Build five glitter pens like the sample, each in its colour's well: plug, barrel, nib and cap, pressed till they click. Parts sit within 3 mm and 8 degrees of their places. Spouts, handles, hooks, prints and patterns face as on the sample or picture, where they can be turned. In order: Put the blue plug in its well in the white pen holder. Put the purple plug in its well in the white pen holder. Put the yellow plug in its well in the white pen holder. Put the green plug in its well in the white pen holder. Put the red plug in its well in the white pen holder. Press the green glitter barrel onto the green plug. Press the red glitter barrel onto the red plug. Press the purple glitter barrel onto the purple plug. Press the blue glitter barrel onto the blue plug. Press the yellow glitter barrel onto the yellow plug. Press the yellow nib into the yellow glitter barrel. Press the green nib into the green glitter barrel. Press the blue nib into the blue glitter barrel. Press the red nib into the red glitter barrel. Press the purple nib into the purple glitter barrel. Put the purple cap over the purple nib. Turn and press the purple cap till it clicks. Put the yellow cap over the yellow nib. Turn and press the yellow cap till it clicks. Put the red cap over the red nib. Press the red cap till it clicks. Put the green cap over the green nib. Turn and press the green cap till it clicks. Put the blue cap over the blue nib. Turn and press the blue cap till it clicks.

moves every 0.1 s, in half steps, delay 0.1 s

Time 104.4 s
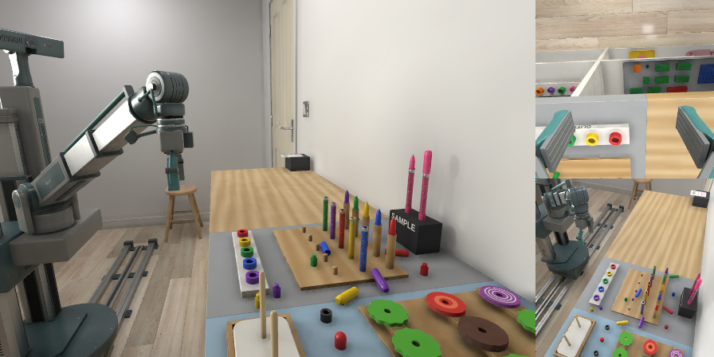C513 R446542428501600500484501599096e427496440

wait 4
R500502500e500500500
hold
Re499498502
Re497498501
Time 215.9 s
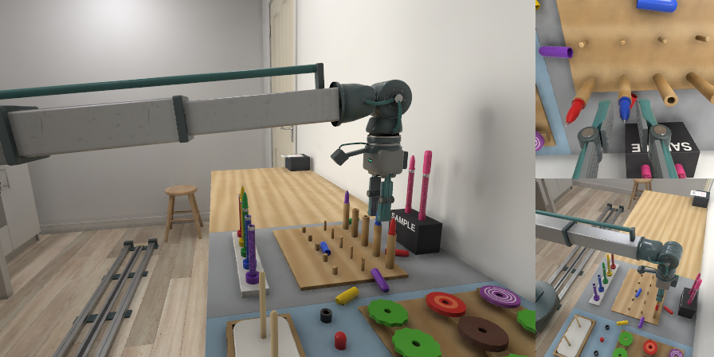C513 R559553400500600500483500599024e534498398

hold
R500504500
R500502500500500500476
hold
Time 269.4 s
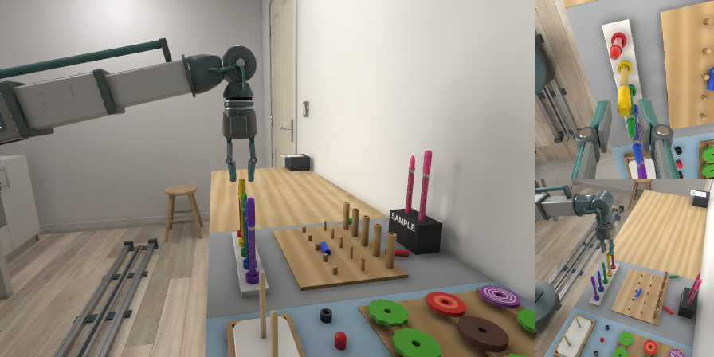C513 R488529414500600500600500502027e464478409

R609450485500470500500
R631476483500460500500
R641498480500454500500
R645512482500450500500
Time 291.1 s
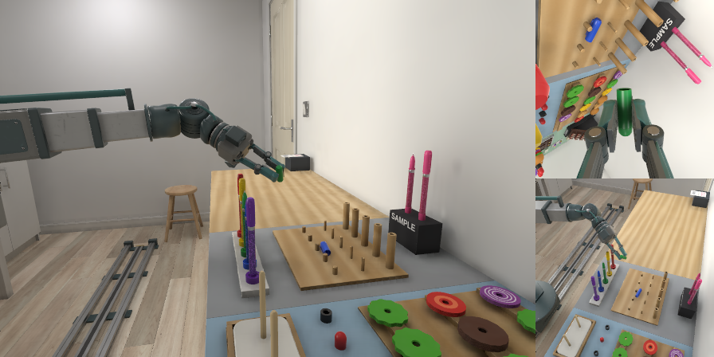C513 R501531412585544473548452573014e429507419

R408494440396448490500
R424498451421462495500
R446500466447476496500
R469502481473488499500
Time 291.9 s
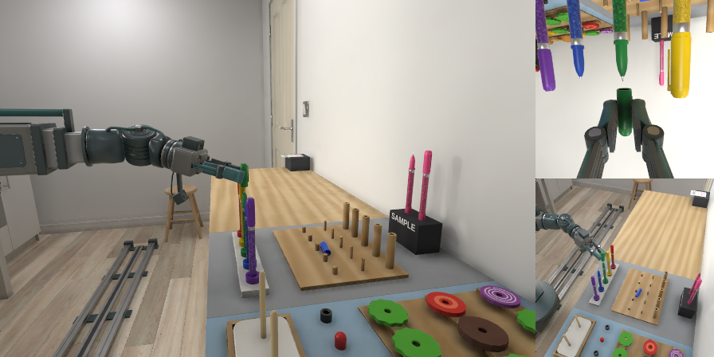C513 R486530402594526478523500597014e409515407

R499516497
R499526497
R499532497
R498534499
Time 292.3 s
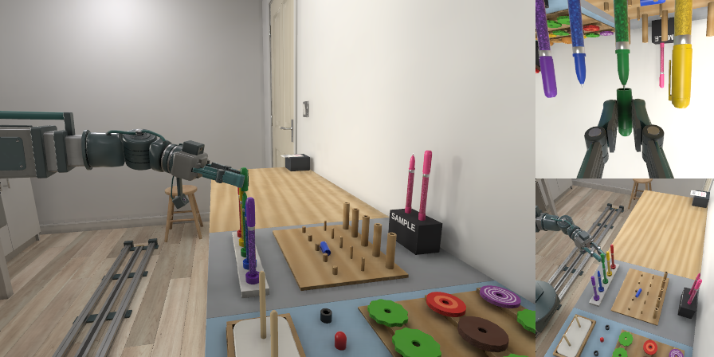C513 R486534402594526478523500597014e409518407

R500534500
R500532500
R500526500
R500520500
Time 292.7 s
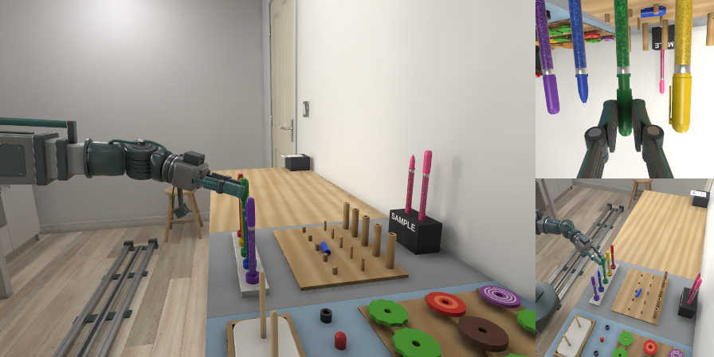C513 R486539402594526478523499597014e409522407

R500514500500500500519
hold
hold
hold
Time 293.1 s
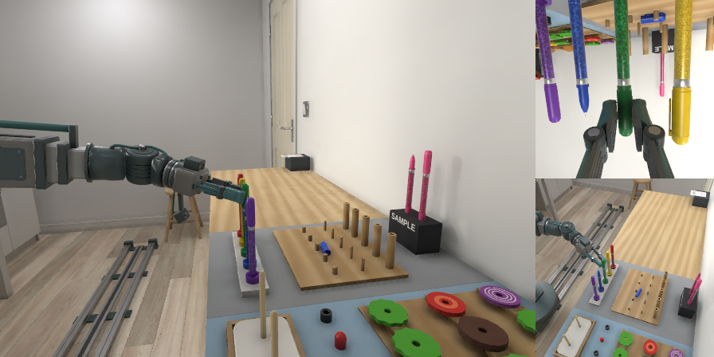C513 R486541402594526478523499597025e409524407

hold
hold
R500500500499500502500
R500500500500500504500
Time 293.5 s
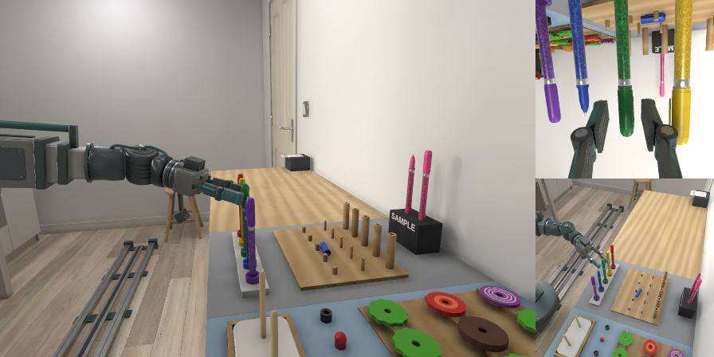C513 R486541402594526478523500597033e409523407

R500498500501500510500
R500498500505500519500
R503496499508500532500
R503496499511500543500
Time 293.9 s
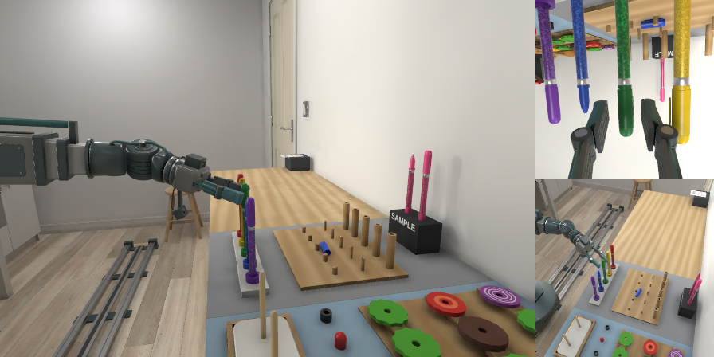C513 R486541402591535479523500597033e410519406

R504494500511500550500
R504494500514500558500
R506496501513498567500
R508496502508488577500
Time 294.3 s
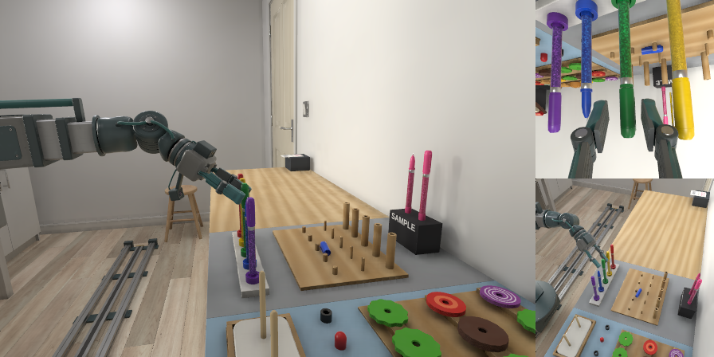C513 R487540402576563482524500597033e420506405

R508498502499474584500
R508498502489446590500
R507498499482422591500
R507498499487412586500
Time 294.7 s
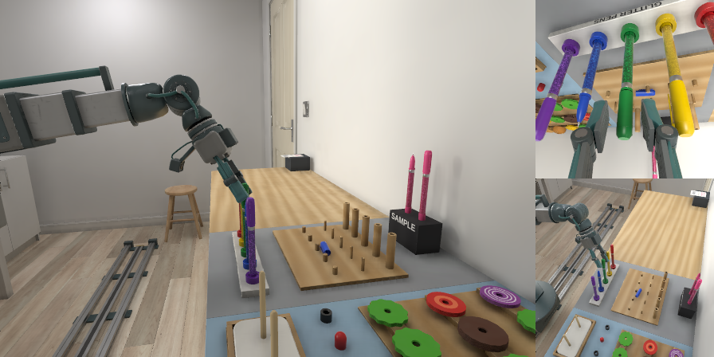C513 R488539402540591492497510599033e441492402

R507500499494418577500
R505502498503442561500
R504502500504466543500
R501502498503486524500
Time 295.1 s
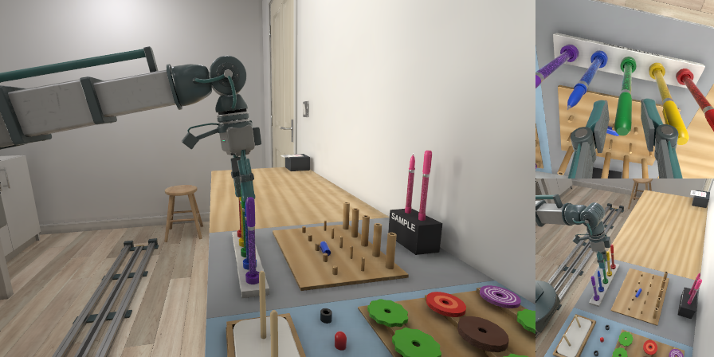C513 R489539402505600500457503590033e462487398

R500500500501496510467
hold
hold
R500500500500500500500
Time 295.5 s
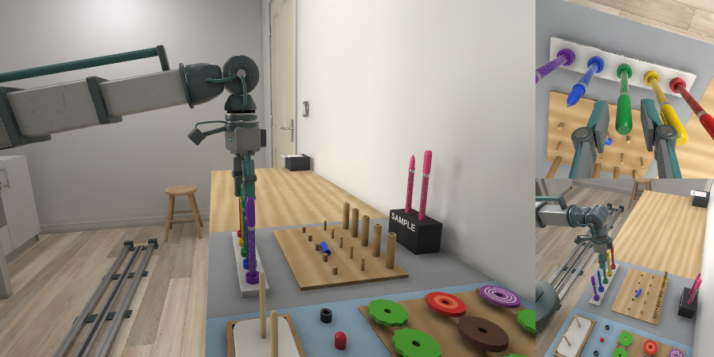C513 R489539402500600500455500589024e464487398

hold
hold
R500500500500504500500
R500500500500520500500
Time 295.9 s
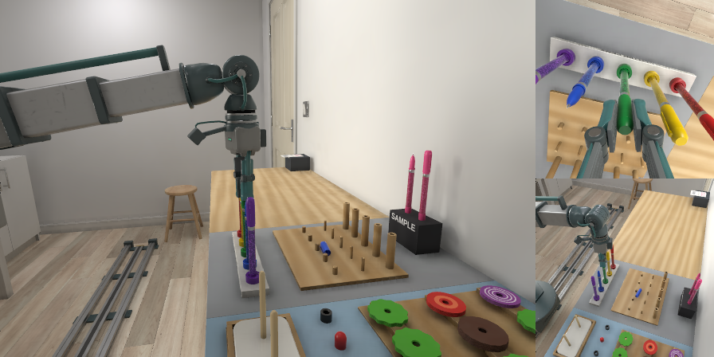C513 R489539402500600500455500589014e464487398

R500500500500544500500
R500500500500578500500
R500500500500608500500
R500500500500630500500
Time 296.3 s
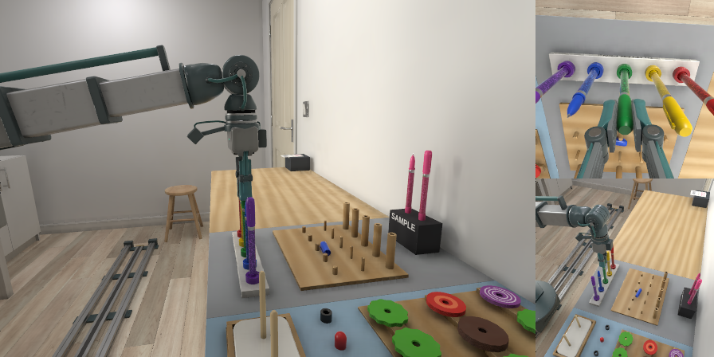C513 R489539402500600500490500600014e464487398

R500500500500638500500
R500500500500642500500
R500500500500642500500
R500502500502642501500
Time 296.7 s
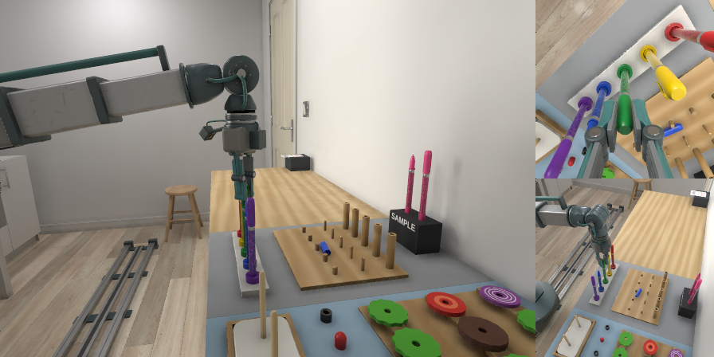C513 R489539402500600500565500576014e464487398

R500500500502636501500
R501500498500616500500
R500500500500588500500
R500502500500554500500
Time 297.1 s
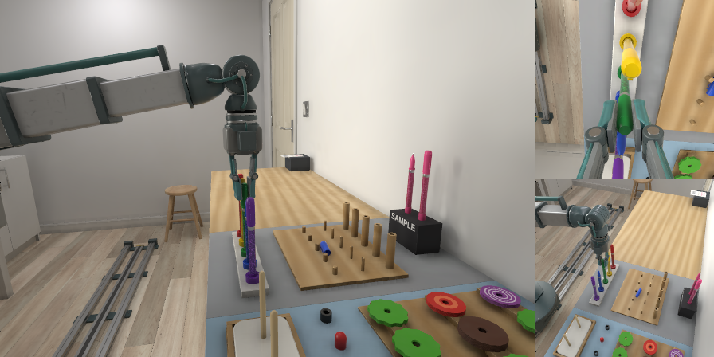C513 R489539402500600500598500517014e465487398

hold
hold
hold
hold
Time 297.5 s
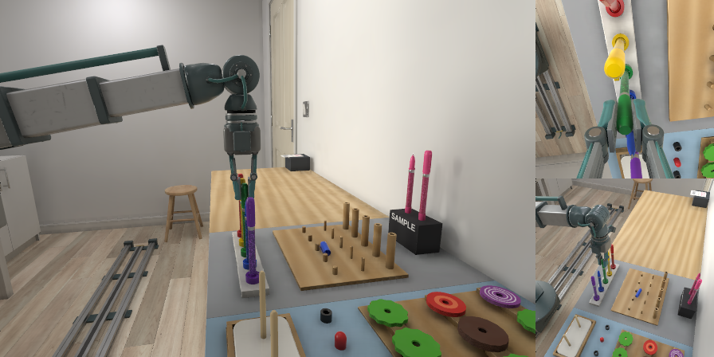C513 R489539402500600500600500506014e465487398

R500508500
R500514500
R500522500
R502526501
R502528501
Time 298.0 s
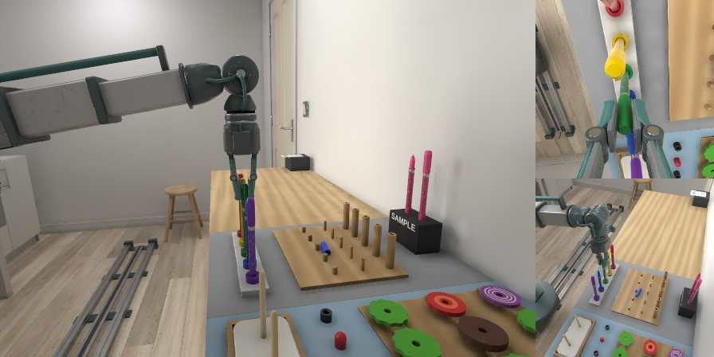C513 R489540402500600500600500506014e465487398

R502524501
R502514501
R500502500
R500494500
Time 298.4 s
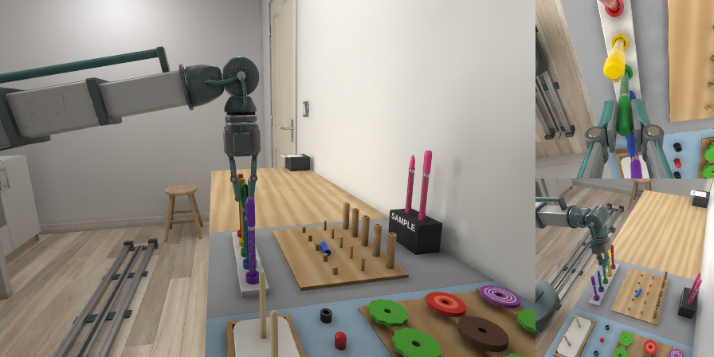C513 R489540402500600500600500506014e465488398

R500490500
R500488500
hold
hold
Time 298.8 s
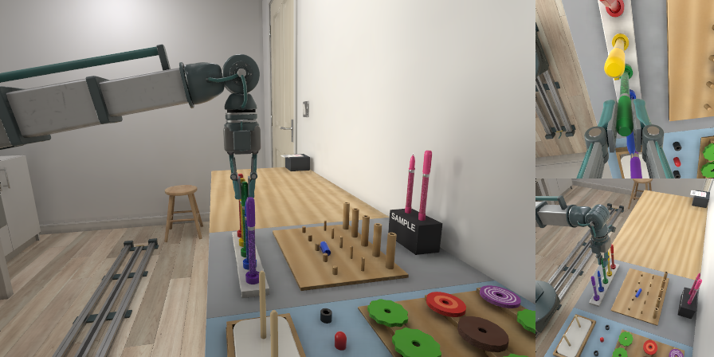C513 R489539402500600500600500506014e465486398

hold
R500506500500504500500
R500510500500508500500
R500512500
R500508500500504500513
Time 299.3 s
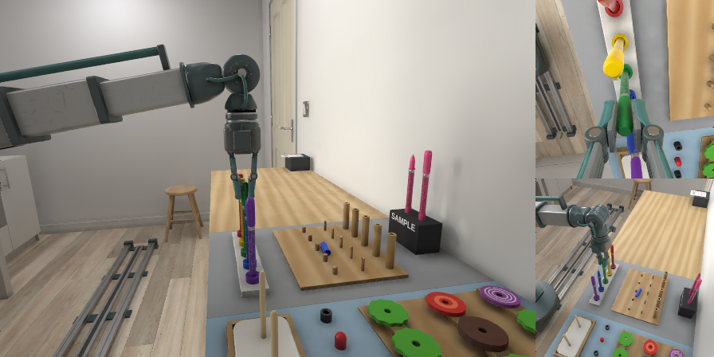C513 R489540402500600500600500504014e465487398

hold
hold
hold
hold
